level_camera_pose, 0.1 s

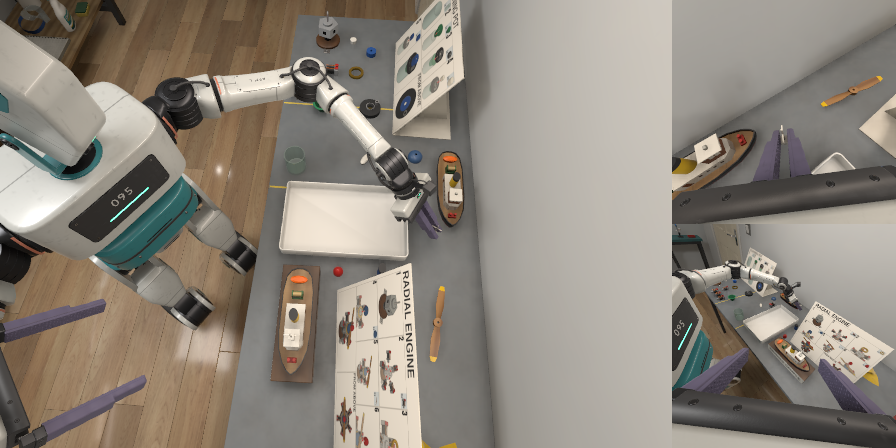R -323 570 52, 60 65 46, 62 -2 -78, 128. L 276 933 382, 55 76 -35, -53 0 -85, 13. Base. Camera 1004, 1 92 40, 100 -1 0
R419643263560565546562498422128 L569733345555576465447500415013 B500500500

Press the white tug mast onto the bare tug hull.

L575728354559576473459500409000
